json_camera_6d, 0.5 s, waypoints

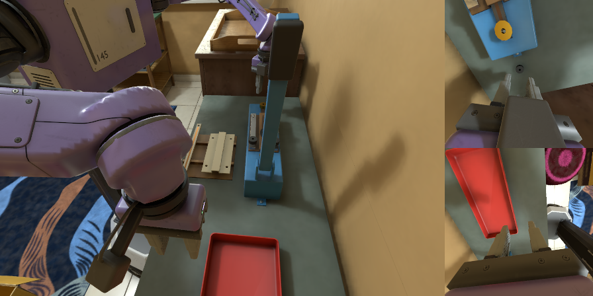R -66 146 348, 4 74 67, -99 -6 12, 40. L 157 -212 858, 4 74 67, -83 -35 44, 35. Base. Camera 524, -4 -74 -67
{"right": {"position": [-0.066, 0.146, 0.348], "rotation": [-0.132, 0.673, -0.727, -0.990, -0.061, 0.123], "gripper": 0.040}, "left": {"position": [0.157, -0.212, 0.858], "rotation": [-0.561, 0.574, -0.597, -0.827, -0.349, 0.441], "gripper": 0.035}, "base": [0.000, 0.000, 0.000]}

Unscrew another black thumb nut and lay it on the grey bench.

{"right": {"position": [-0.066, 0.145, 0.348], "rotation": [-0.140, 0.673, -0.727, -0.989, -0.065, 0.131], "gripper": 0.040}, "left": {"position": [0.158, -0.192, 0.784], "rotation": [-0.985, -0.085, 0.149, 0.167, -0.671, 0.723], "gripper": 0.035}, "base": [0.000, 0.000, 0.000]}
